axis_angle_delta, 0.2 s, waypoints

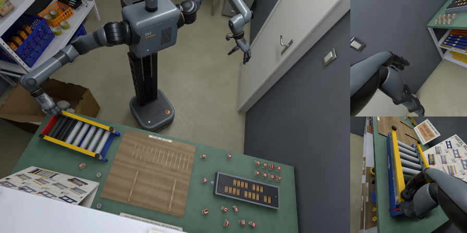R 57 -705 106, 0 1 -100, 100 9 0, 35, tips 17 23 124, 26 76 125, 6 72 125, -13 41 66. L 400 442 323, 0 0 -100, -90 -43 0, 96, tips 17 13 122, 29 -106 123, 6 -107 125, -18 -107 121. Base. Camera 854 -436 1178, -31 30 -90, 54 84 9

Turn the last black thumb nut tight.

right position: 0.4 -1.5 0.0; rotation: -0.67 0.41 -0.62 0.5; gripper: 3.2; thumb: 0.0 0.0 0.0; index: 0.0 -0.5 0.0; middle: 0.0 -0.2 0.0; ring: 0.0 0.0 -0.1
left position: -0.1 -0.1 0.1; rotation: 0.22 -0.88 0.42 0.1
base: 0.0 0.0 0.0
